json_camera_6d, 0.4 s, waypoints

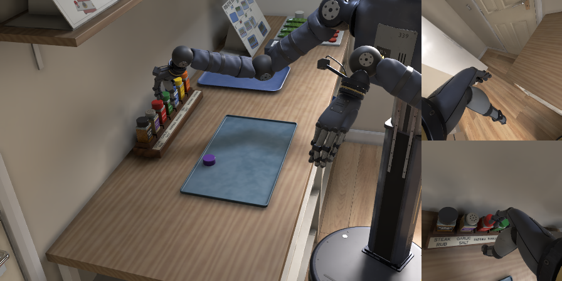R -167 -155 1813, 6 84 54, -68 -37 63, 56, tips 15 12 124, 24 82 125, 6 83 125, -10 40 62, -22 40 56. L 286 19 1181, 7 84 54, 71 -42 56, 96, tips 15 12 123, 21 -106 124, 4 -106 125, -13 -107 122, -28 -104 102. Base. Camera 1882, -7 -84 -54
{"right": {"position": [-0.167, -0.155, 1.813], "rotation": [-0.731, 0.406, -0.549, -0.680, -0.366, 0.635], "gripper": 0.056, "thumb": [0.015, 0.012, 0.124], "index": [0.024, 0.082, 0.125], "middle": [0.006, 0.083, 0.125], "ring": [-0.010, 0.040, 0.062], "little": [-0.022, 0.040, 0.056]}, "left": {"position": [0.286, 0.019, 1.181], "rotation": [-0.697, -0.352, 0.625, 0.714, -0.421, 0.559], "gripper": 0.096, "thumb": [0.015, 0.012, 0.123], "index": [0.021, -0.106, 0.124], "middle": [0.004, -0.106, 0.125], "ring": [-0.013, -0.107, 0.122], "little": [-0.028, -0.104, 0.102]}, "base": [0.000, 0.000, 0.000]}

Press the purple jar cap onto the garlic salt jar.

{"right": {"position": [-0.066, -0.049, 1.745], "rotation": [-0.651, 0.450, -0.611, -0.756, -0.313, 0.576], "gripper": 0.056, "thumb": [0.015, 0.011, 0.124], "index": [0.024, 0.082, 0.125], "middle": [0.006, 0.083, 0.125], "ring": [-0.010, 0.040, 0.066], "little": [-0.022, 0.040, 0.059]}, "left": {"position": [0.285, 0.019, 1.181], "rotation": [-0.697, -0.352, 0.625, 0.714, -0.421, 0.560], "gripper": 0.096, "thumb": [0.015, 0.012, 0.123], "index": [0.021, -0.106, 0.124], "middle": [0.004, -0.106, 0.125], "ring": [-0.013, -0.107, 0.122], "little": [-0.028, -0.104, 0.102]}, "base": [0.000, 0.000, 0.000]}
